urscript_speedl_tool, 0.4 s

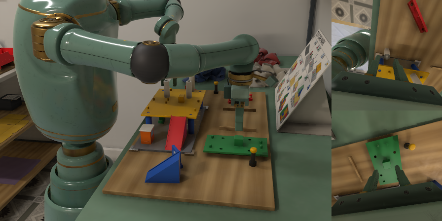R 193 438 950, 0 100 -1, -21 -1 -98, 46. L -6 436 1337, 0 100 0, 97 0 -25, 37. Base. Camera 1338, -2 38 92, 100 4 0

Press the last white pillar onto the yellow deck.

speedl(in_tool([0.000, 0.000, 0.000, 0.00, 0.00, 0.00]), a=5) # right
rq_move(149) # right
speedl(in_tool([0.001, 0.000, 0.115, 0.00, 0.00, 0.00]), a=5) # left
rq_move(170) # left
set_base([0.000, 0.000, 0.000])
